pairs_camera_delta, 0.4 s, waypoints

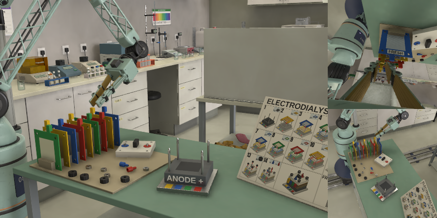R -288 -36 1676, -47 72 -52, 81 12 -57, 26. Base. Camera 1397, -3 -97 -23

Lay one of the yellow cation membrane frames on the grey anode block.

position x=-9 y=+14 z=-10 rotation rx=+0.5 ry=+0.1 rz=-0.4 grip=-1 | base forward=+0 left=+0 turn_left=+0.0
